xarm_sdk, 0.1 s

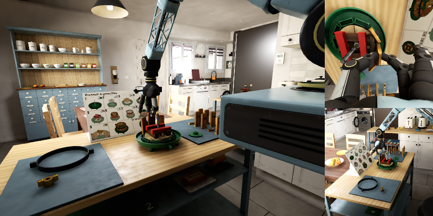R 786 -12 147, 6 -1 -100, 99 -15 6, 3, tips 0 -13 174, 30 100 175, 0 13 177, -30 105 172. Camera 8 475 360, 79 -58 -19, -59 -81 -2
arm.set_servo_cartesian([785.6, -12.4, 146.8, 176.6, 0.1, 81.6])
arm.set_gripper_position(15)
arm.move_thumb(0.0, -13.0, 174.4)
arm.move_index(30.3, 99.8, 174.7)
arm.move_middle(0.0, 13.0, 177.0)
arm.move_ring(-30.3, 105.1, 172.2)

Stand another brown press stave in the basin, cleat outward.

arm.set_servo_cartesian([785.7, -12.4, 142.7, 176.6, 0.1, 81.6])
arm.set_gripper_position(0)
arm.move_thumb(0.0, 13.6, 159.5)
arm.move_index(30.3, 99.7, 174.8)
arm.move_middle(0.0, -29.5, 149.6)
arm.move_ring(-30.3, 108.0, 170.2)
